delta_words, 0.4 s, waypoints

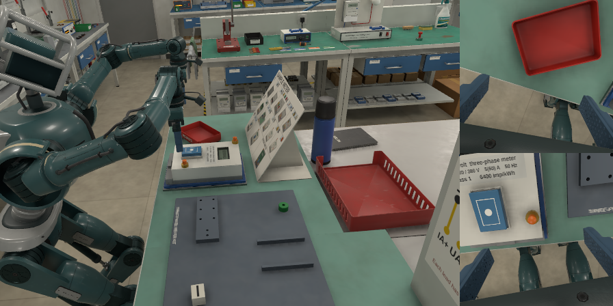R -190 523 994, 0 100 0, 17 0 -99, 110. L -222 524 1380, 0 100 0, 17 0 -99, 110. Base. Camera 710, -2 51 86, 100 5 0

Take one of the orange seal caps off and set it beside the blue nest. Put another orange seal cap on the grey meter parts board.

R left 1 up 1 tipaway 0 L left 1 up 1 tipaway 0 B508500504
